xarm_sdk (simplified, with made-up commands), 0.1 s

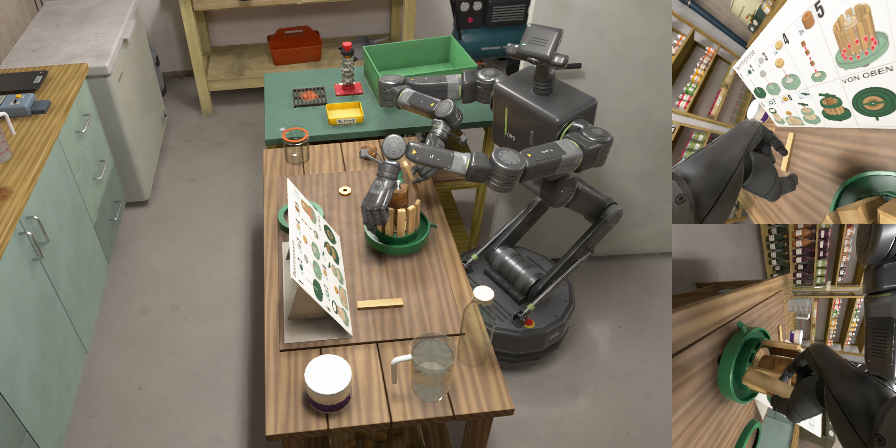R 480 -58 170, 70 -25 -67, 33 94 0, 10, tips 16 28 125, 15 62 125, 6 45 65, -10 42 58, -21 41 53. L 700 73 173, -7 22 -97, -95 -31 0, 17, tips 15 -24 125, 15 -69 125, 7 -43 74, -10 -40 66, -21 -39 60. Base. Camera 1410 1124 1286, -36 -66 -66, -86 51 -4
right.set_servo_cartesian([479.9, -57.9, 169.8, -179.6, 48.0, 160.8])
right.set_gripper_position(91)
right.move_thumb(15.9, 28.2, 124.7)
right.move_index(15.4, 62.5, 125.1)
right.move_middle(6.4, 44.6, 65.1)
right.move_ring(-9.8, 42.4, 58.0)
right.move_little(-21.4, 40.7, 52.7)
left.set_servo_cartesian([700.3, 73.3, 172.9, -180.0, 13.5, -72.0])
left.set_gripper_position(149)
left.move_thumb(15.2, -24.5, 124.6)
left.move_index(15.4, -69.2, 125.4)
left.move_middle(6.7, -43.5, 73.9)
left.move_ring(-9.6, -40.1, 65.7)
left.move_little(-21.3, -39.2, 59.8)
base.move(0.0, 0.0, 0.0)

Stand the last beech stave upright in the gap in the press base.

right.set_servo_cartesian([482.6, -32.6, 176.0, -180.1, 55.3, 158.9])
right.set_gripper_position(0)
right.move_thumb(15.8, 35.5, 122.4)
right.move_index(16.4, 55.6, 123.3)
right.move_middle(6.3, 44.7, 65.4)
right.move_ring(-9.8, 42.4, 58.1)
right.move_little(-21.8, 40.7, 52.8)
left.set_servo_cartesian([717.8, 95.9, 152.1, -179.8, 6.9, -63.9])
left.set_gripper_position(148)
left.move_thumb(15.3, -24.4, 124.6)
left.move_index(14.9, -68.7, 125.3)
left.move_middle(6.6, -43.6, 74.1)
left.move_ring(-9.6, -40.7, 65.1)
left.move_little(-21.5, -39.7, 59.1)
base.move(0.0, 0.1, 0.0)
